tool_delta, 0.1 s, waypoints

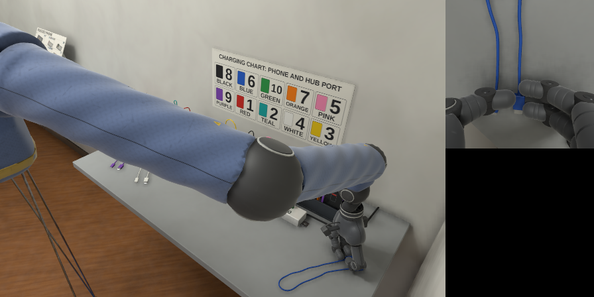R 375 806 641, 12 99 -5, -18 7 98, 5, tips 0 -16 158, 15 8 161, -15 15 160. Base. Camera 1661, 0 54 84, 100 -1 0

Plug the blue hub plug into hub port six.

R500499482500499500495t500511494i500490494m500491496 B500500500
